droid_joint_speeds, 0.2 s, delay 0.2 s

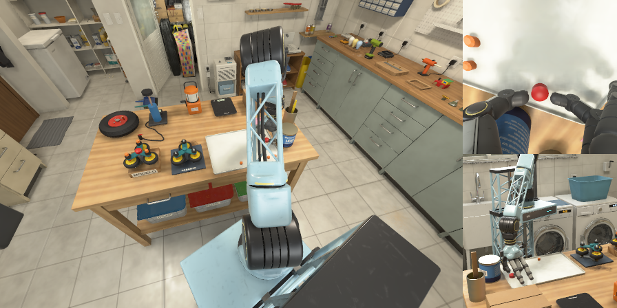R joints 30 47 -20 98 23 39 -63, 551 -489 903, 0 0 -100, 100 1 0, 37, tips 0 -31 158, 30 125 157, 0 29 160, -30 125 157. Torso joints 563. Camera 4 159 1710, 54 -37 -76, -56 -83 0

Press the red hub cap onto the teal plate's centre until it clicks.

[0.00, 0.01, 0.00, -0.01, 0.00, 0.00, 0.00, 0.76, 0.000, 0.000, 0.000, 0.000, 0.000, 0.000, 0.000, 0.000, 0.000, 0.000, 0.000, 0.000, 0.000]
